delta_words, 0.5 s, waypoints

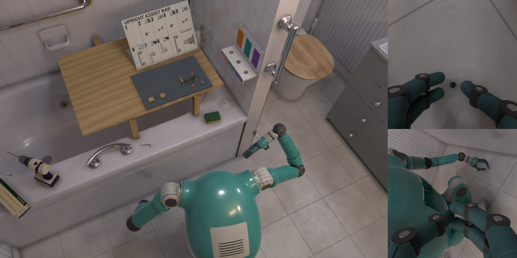R 330 1670 858, -74 54 -41, 23 77 59, 0, tips 0 -6 145, 12 5 146, -12 4 146. L -182 2287 757, 45 86 24, 1 26 -96, 20, tips 0 20 146, 12 -18 147, -12 -18 147. Base. Camera 2329, 2 85 53, 100 -2 0

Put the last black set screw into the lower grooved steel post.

Rt500501499i500498499m500499499 L right 8 up 12 away 2 tipnear 15 tipleft 27 open 1t500500500i500500500m500500500 B500500500
